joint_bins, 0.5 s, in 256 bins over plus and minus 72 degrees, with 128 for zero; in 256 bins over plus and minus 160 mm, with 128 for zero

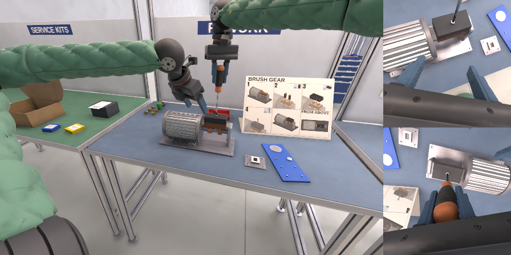R joints 121 -8 -100 64 -55 93 27, 727 332 301, -4 -2 -100, -68 73 1, 29. L joints -24 107 43 133 92 -69 44, 610 359 223, 51 -12 -85, -22 -98 0, 75. Torso joints 514. Base. Camera 135 58 450, 72 49 -49, 56 -83 0

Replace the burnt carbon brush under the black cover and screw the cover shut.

138 127 112 130 147 115 232 0 128 128 128 128 128 128 128 173 128 128 128 128
